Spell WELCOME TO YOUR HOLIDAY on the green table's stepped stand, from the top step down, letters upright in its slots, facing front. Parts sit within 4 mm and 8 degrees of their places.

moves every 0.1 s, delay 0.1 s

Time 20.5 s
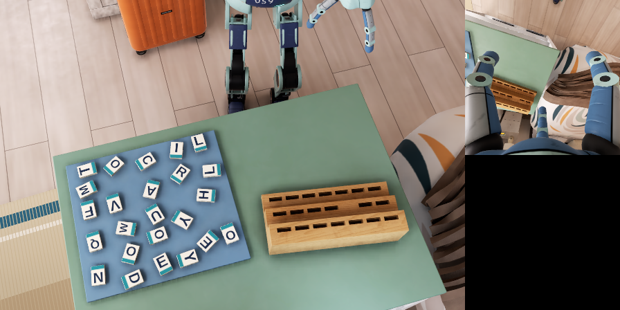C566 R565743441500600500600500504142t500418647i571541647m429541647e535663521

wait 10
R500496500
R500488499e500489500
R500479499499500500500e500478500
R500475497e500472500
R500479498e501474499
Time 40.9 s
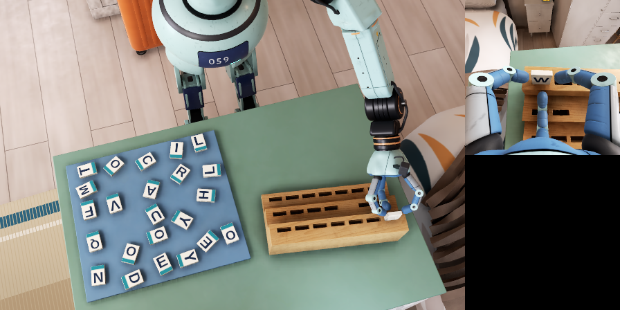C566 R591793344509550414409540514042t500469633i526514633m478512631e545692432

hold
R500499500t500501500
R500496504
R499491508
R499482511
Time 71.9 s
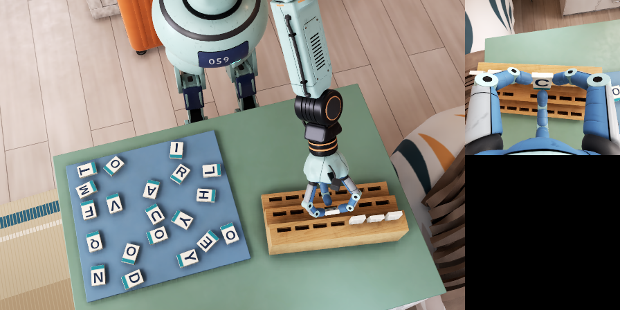C566 R558780340517575436415544529030t500474633i521513633m485509630e517670433

R512497494501509494500
R504499498500503498500
hold
hold
R500505498500499500500
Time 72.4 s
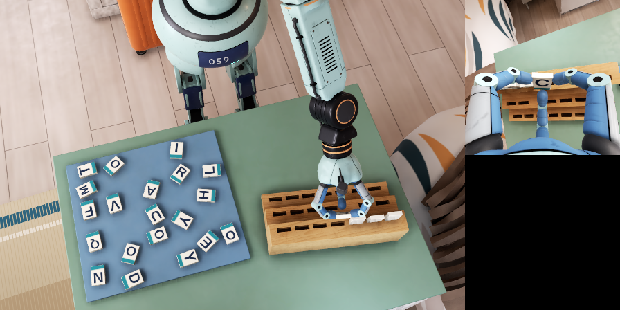C566 R561779339516575436420548536030t500474633i521513633m485509630e519671433

R500511496500498500500
R501514495500498500500
R501514496500498500500
R501508498
hold
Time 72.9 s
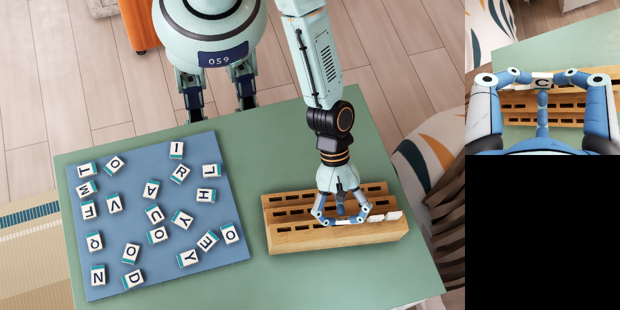C566 R561785337518575436419548534030t500474633i521513633m485509630e520675429

hold
hold
R499507500
R499514500501500501500
R498512498500500501500
R497507497496500500500
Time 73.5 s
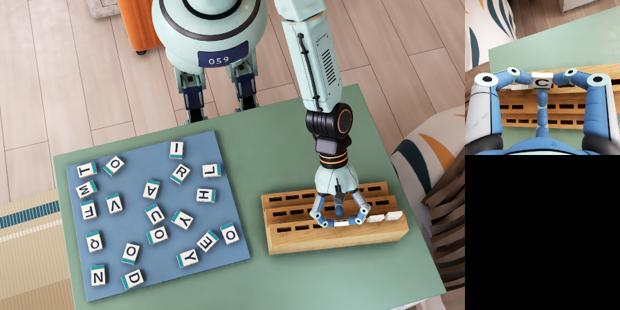C566 R561789337517575437419547534030t500474633i521513633m485509630e520677427

R496505501490500500500
R498503504485499500500
R501503506481499501500
R501505507477499502500
R501504507479499503500
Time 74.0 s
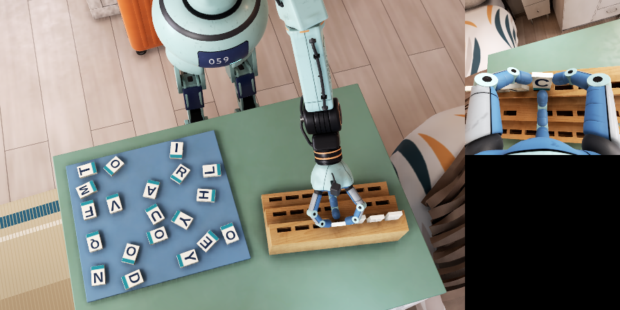C566 R560790338518557420418554520030t500474633i521513633m485509630e525681426

R501502504488499502500
Rt500505497
hold
hold
R500502503497501503500
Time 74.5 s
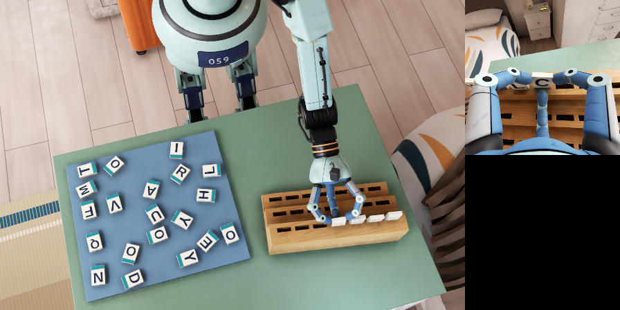C566 R560791339518545412417555511030t500474633i522513633m485509630e527684425

R501503505496501506500
R502503503500501508500
R502502500505501509500t500504498i497495498
R502502500506500507500t500501499i499498499
R502501500505500504500t500499500i501501500m499501500
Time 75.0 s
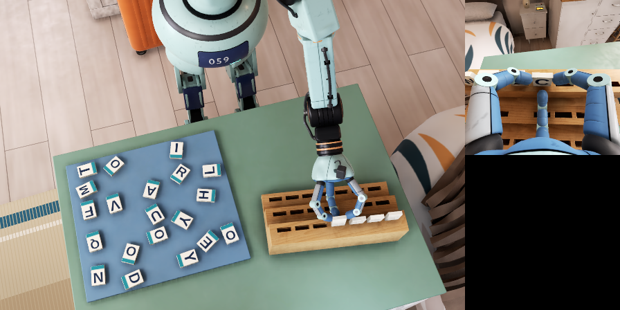C566 R560792340511547413411544513030t500474633i522513633m485509630e530684426

Rt500496500i503502500m497502500
R500500500501500500500t500494500i505503500m495503500
Rt500494501m492505502
Ri502501499m493504502
Rm494503502
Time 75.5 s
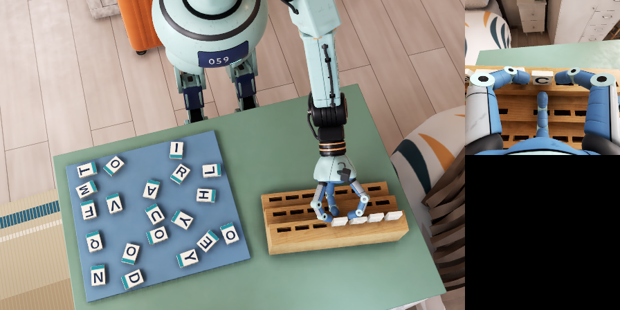C566 R560792340510551414410542514041t500469632i526516633m479512631e529684426

Ri500499500
Ri500499500m498501501
hold
hold
R500496503
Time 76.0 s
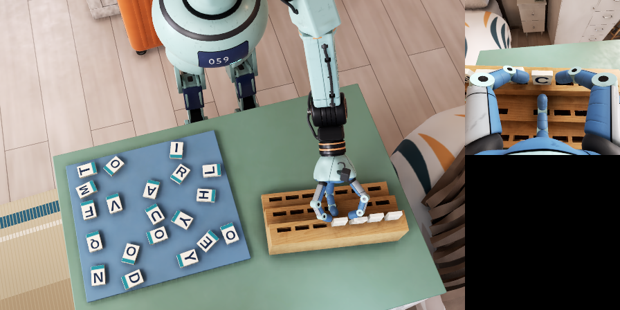C566 R560792341510551414410542514045t500469632i526515633m474514632e529684426

R500490507
R499482511t500501500
R497476512502500500500i501501500m499501500
R487479506509497498500
R475484498517494496500
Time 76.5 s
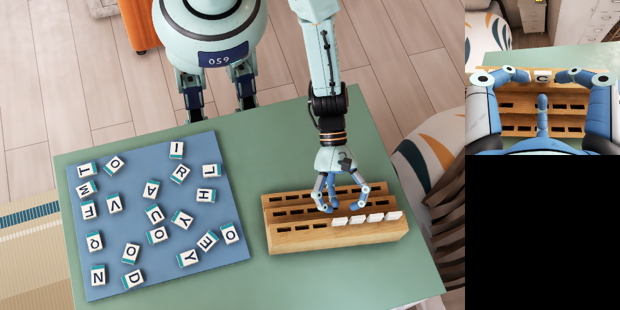C566 R560784345511553416410542514046t500468633i527515633m474515632e524674432

R463488494522493497500
R456490493525493499500
R452494493526494501500
R449499493526493502500
R448506492527493503500
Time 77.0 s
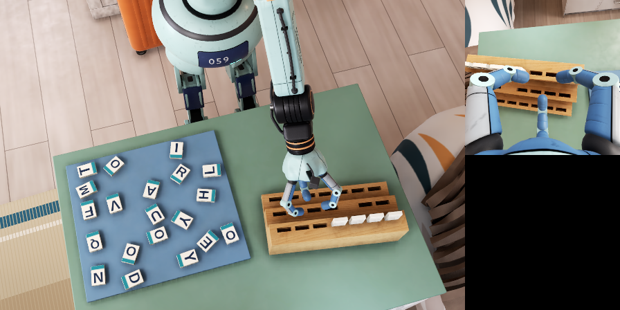C566 R538780343521582447409536520047t500469633i527516633m473515632e504666432

R447511491528493505500
R449518491529493508500
R451526491529493511500
R456534492529494514500
R462538493527495516500
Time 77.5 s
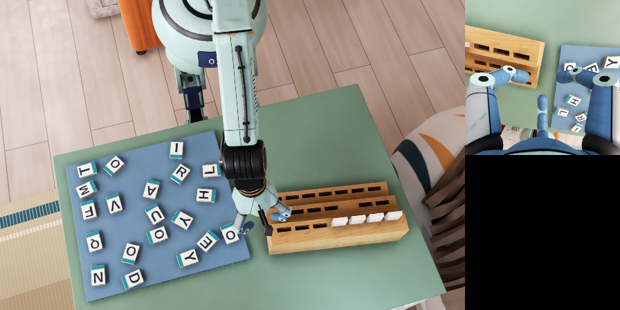C566 R511789339511599499403511521047t500469633i527516633m473515632e496686412

R471538494522496516500
R481533496516497513500
R492520499509498508500
R498507500
hold
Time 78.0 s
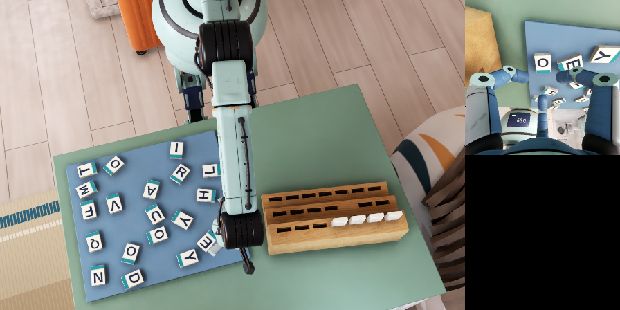C566 R498804338489595529402484514047t500469633i527516633m473515632e497713400

hold
hold
R501501500
R501501500
R501501500
